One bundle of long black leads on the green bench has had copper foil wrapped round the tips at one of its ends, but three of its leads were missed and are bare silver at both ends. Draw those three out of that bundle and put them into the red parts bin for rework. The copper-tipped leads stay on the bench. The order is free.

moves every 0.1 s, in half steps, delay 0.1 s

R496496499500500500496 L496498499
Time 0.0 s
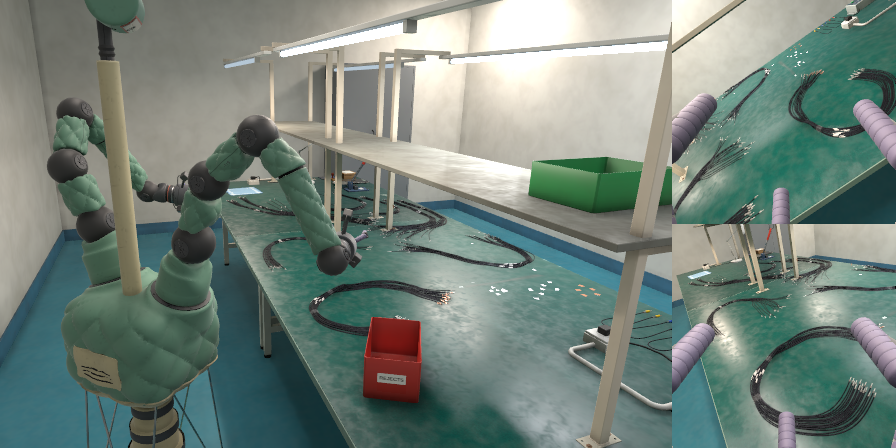C516 R508604585516509598592461489102e452526540 L392597675599512511510504401102e298521627

R504506507494502500500 L508504494501502502500
R514522521485504502489 L527516485506506508496
R530542540474506503500 L554532475510514514500
R541560556465508504493 L578548465514520521497
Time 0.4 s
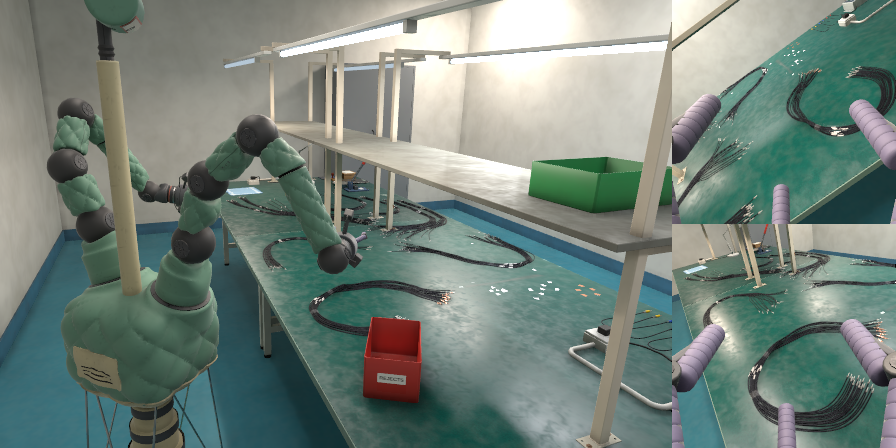C516 R510606587517513598592461490091e452526541 L395599674599514509508505400098e299521628

R547570565457512504500 L594560458517524526500
R550576570453512504493 L604568452518526529497
R551576568451514504500 L608572447520528531500
R551576568451514504493 L611572446522530532497
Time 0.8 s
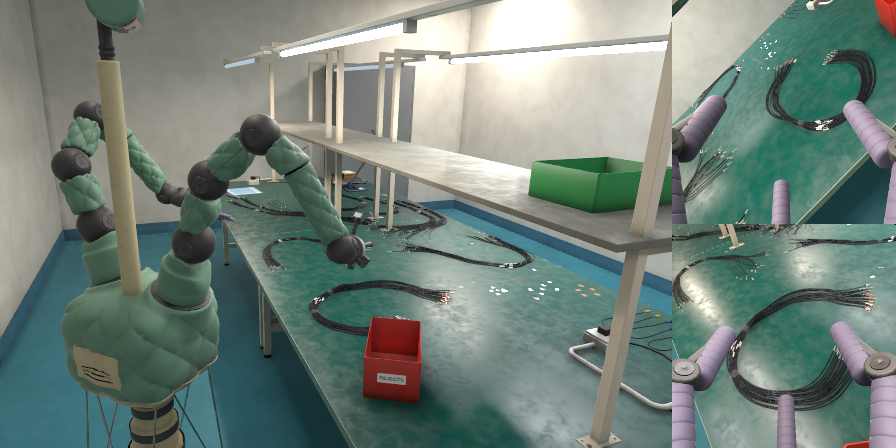C516 R518618598521535591592462494077e453526544 L410609667596527498494514401091e307523635

R551576568449514503500 L611572446523530534500
R551574568448514505493 L610572448523530534500
R551574566448514505500 L609572450523530534497
R551574566450514506493 L609572450524530532494
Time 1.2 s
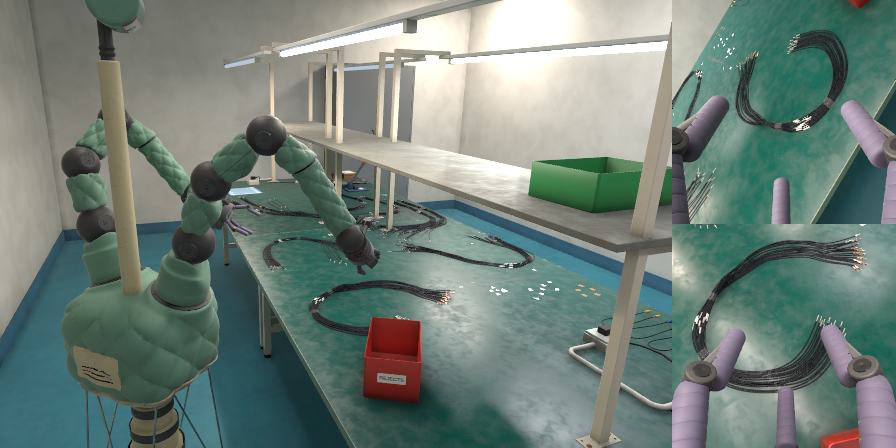C516 R526631609525559577593464498064e456527549 L428621659588545487474523406086e321526641

R550570563453512504500 L604568452522530532500
R547564560455512503500 L597562456520528529500
R542556555460510500493 L587554462519524527497
R536544546466510500500 L573546468516520522500
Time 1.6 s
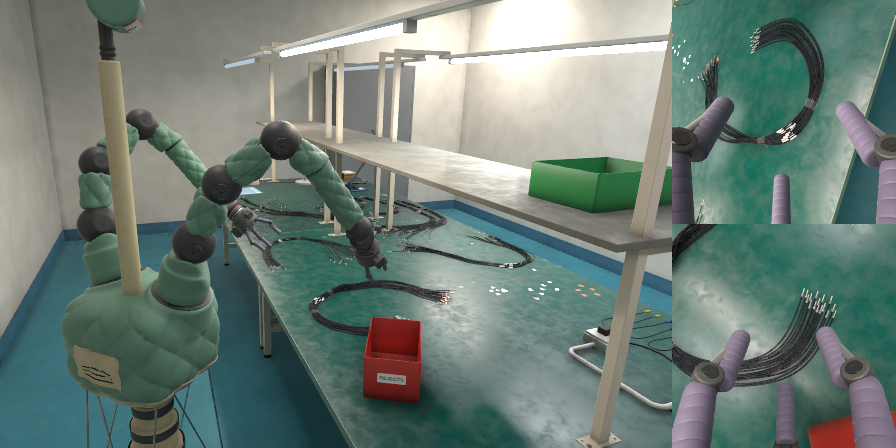C516 R534643619526578557594467501055e463530557 L445632652576562480455527415080e340529645

R530536538473508500500 L559538472514516517500
R525530535477508499500 L549532475510514514500
R522530532479506500500 L545528476510512514500
R522532532479506500494 L546528479510512516497
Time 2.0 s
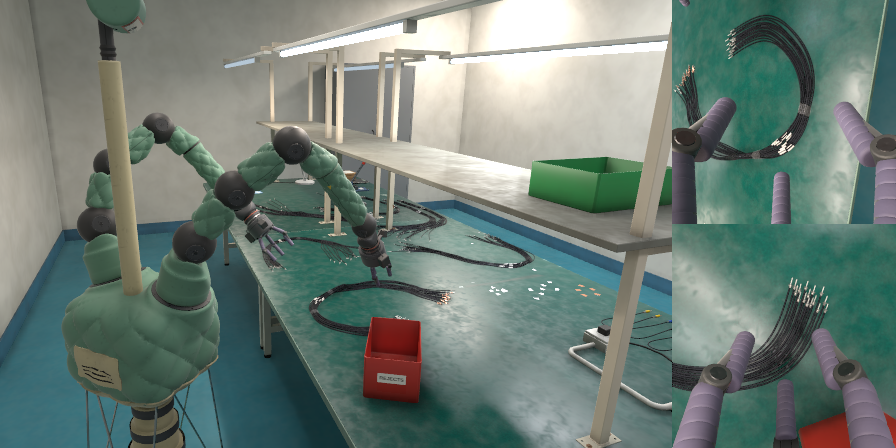C516 R539650625528586543595468503050e470534565 L455639648567571477444528422079e354532645

R524540532477506501500 L553534476512514516500
R527546535477508501500 L561538472511516518500
R529552536475508501500 L566542470513518519497
R529560536477508499500 L579550466516522524500
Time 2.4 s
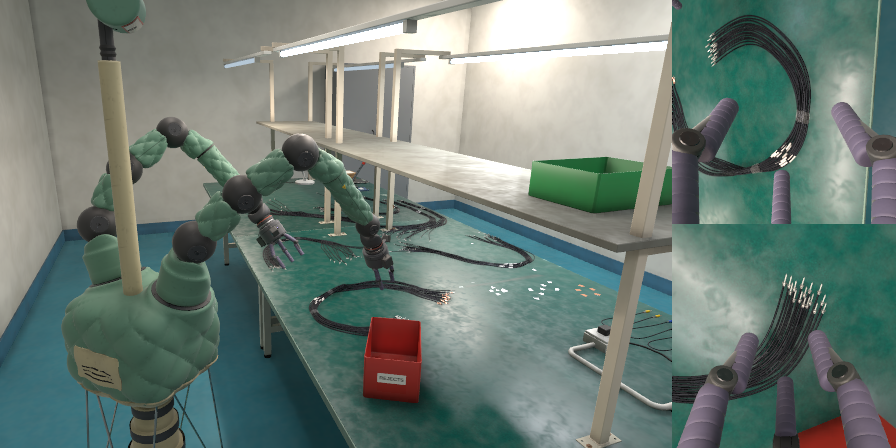C516 R543657631528591531595469504044e474539572 L464644644558578477436527428074e365535644

R527568533479506500497 L592560459519526527497
R524576530485504500500 L604568454520528529500
R520580525 L604572454522526530500
R514584521496502499500 L594572460520522525500
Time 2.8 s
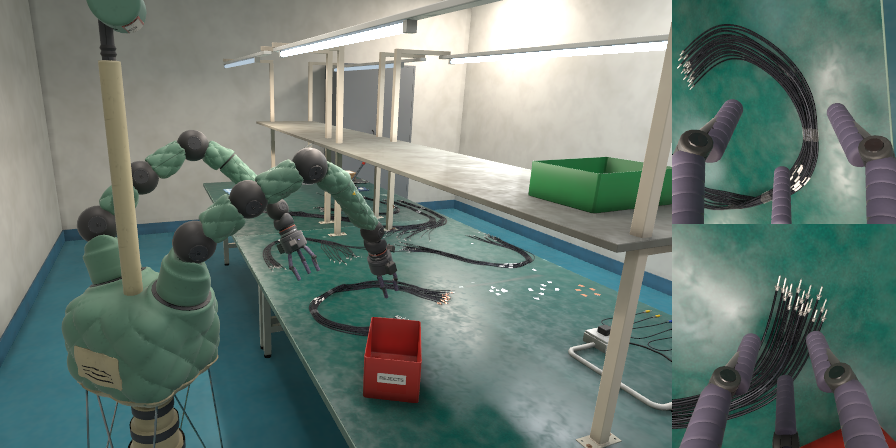C516 R548668637528594521595470504041e480550581 L480654637543587477422522441070e383544640

R511582518 L579572466515518519500
R508576515498500499500 L563574473510512514500
R508564515 L551574478
R503542509 L542576479505504504500
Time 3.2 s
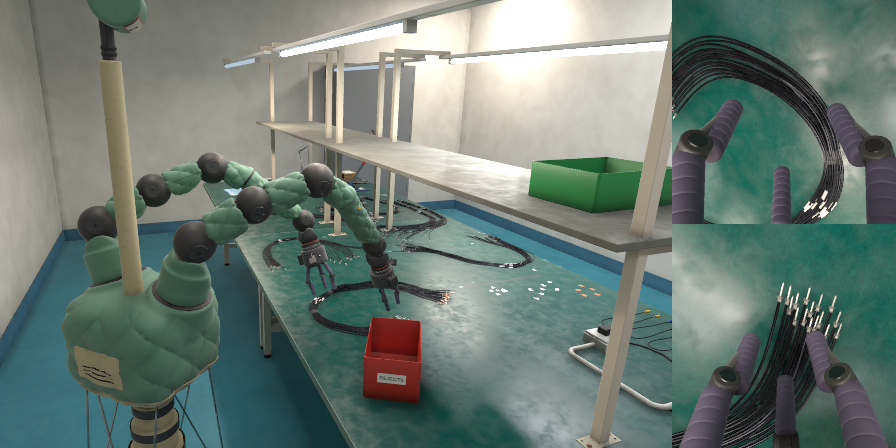C516 R550682640528594519595471504041e485561586 L493666632530593481415517451070e399561632

L536576484
L529570486
L522560488
R496498499 L515540492
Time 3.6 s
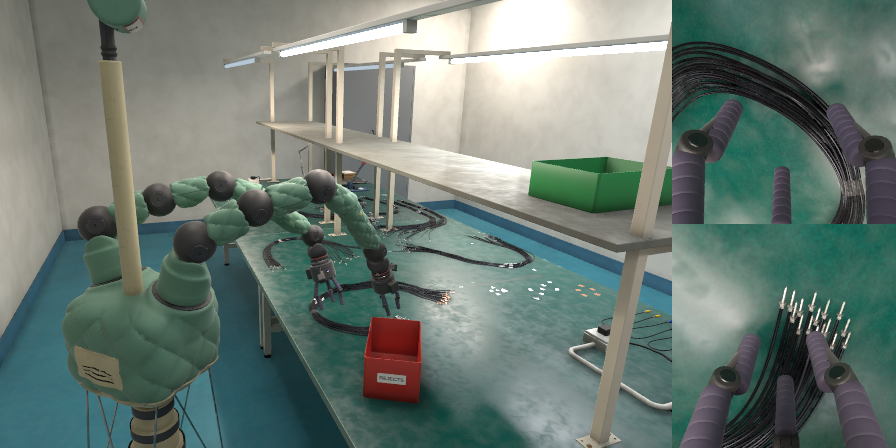C516 R551686641528594519595470504041e486566588 L499679630528594482414517452070e406575629

hold
hold
hold
hold
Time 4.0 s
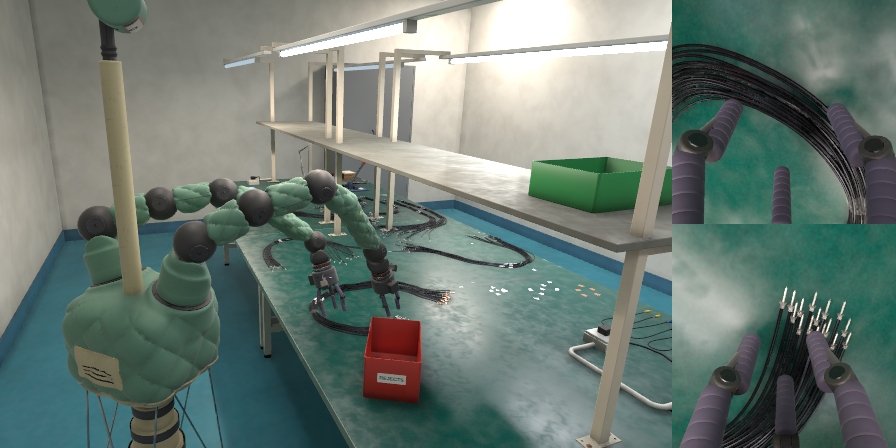C516 R551686641528594519595470504041e486566588 L501683629529594482414517452070e408581628

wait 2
R496494499 L494494498
R496492499
L494492498
hold
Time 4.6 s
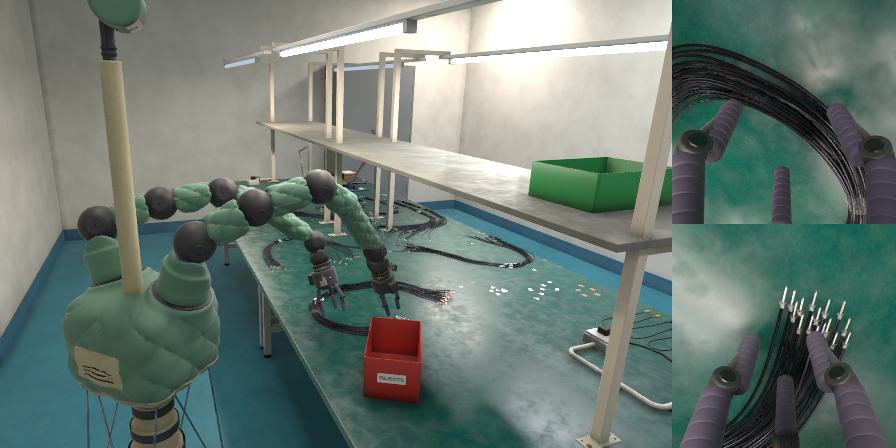C516 R551686641528594519595470504041e486566588 L500683629529594482414517452070e407581628

R496494499
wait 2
R496496499
R498500501
R506512508
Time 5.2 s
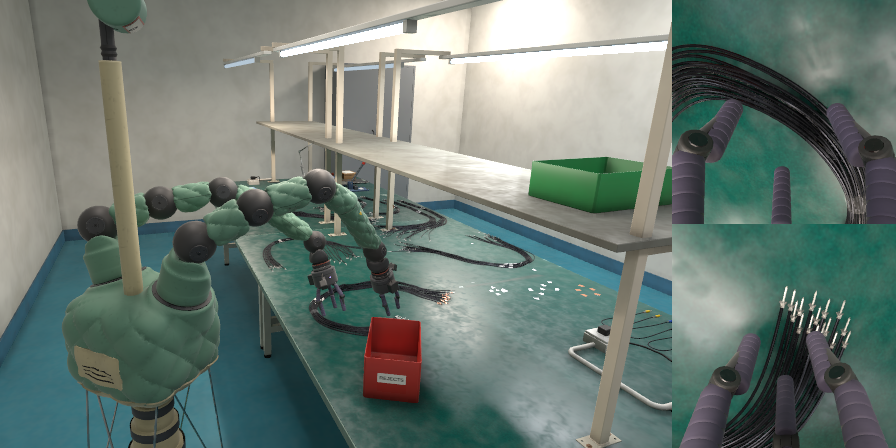C516 R550686641528594519595470504041e486565588 L500682629529594482414517452070e407580628

R513524512
R516530515
R515530513
R510524509
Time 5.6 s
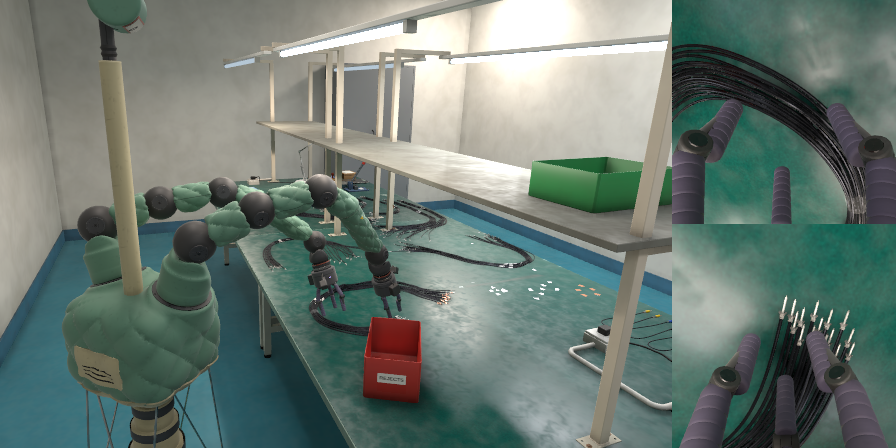C516 R553690643528594519596471504041e487569590 L500682629529594482414517452070e407580628

R505518506
R499514502
R498512499
hold
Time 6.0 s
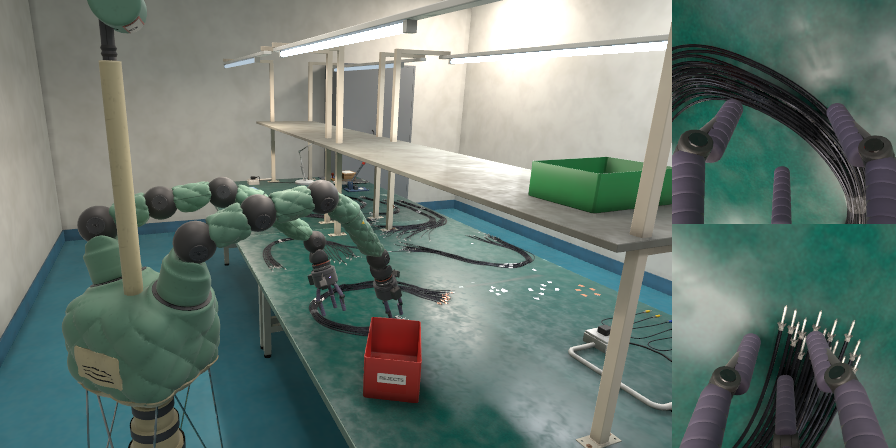C516 R554693644528594519595471504041e488574591 L500682629529594482414517452070e407580628

R495508503
R489508509
R480506517
R474508523
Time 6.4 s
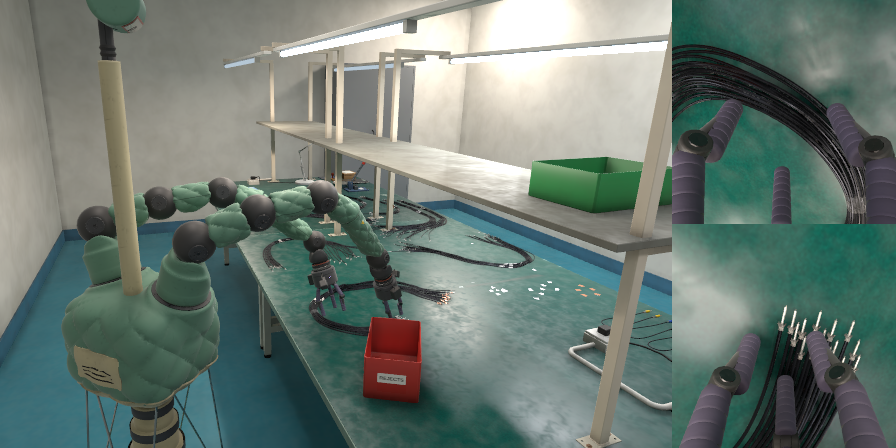C516 R554693644529594518595470504041e488574592 L500682629529594482414517452070e407580628

R468508528
R465508527
R465508527 L496496499
R463508526
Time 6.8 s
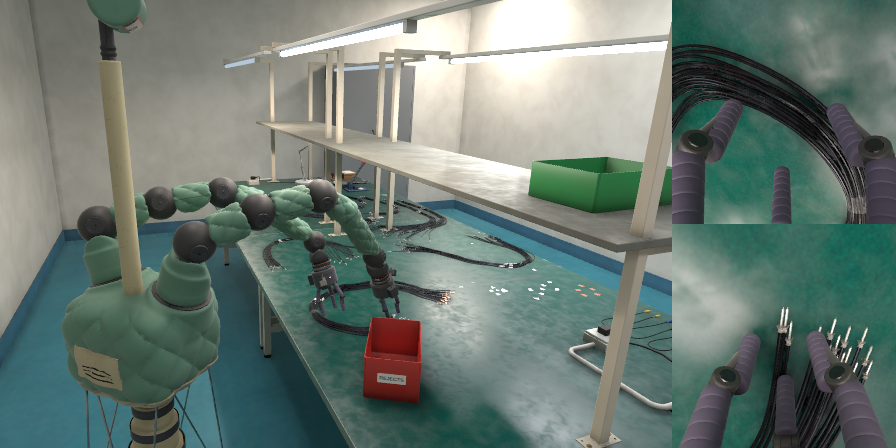C516 R551693647529594518595470505041e487574594 L500682629529594482414517452070e407580628

R465508525
hold
hold
hold
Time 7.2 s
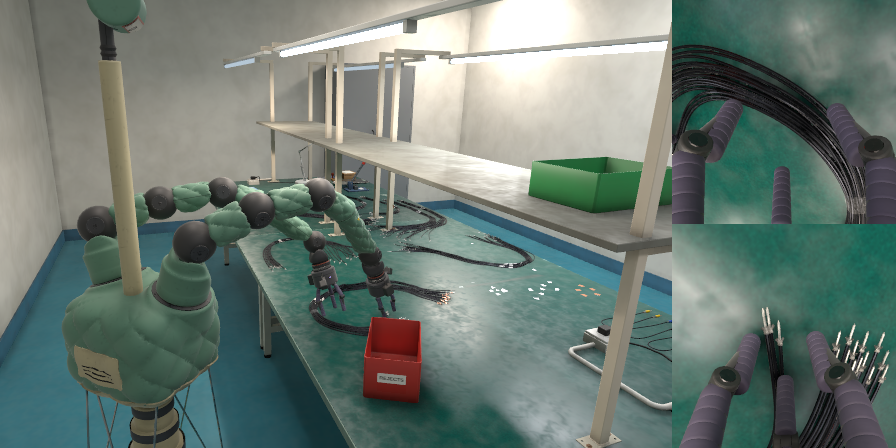C516 R548693650529594518595469505041e486573596 L500682629529594482414517452070e407580628

hold
R491496501
R494486498501500502500
R495482494499490504500
R497482491494480506500
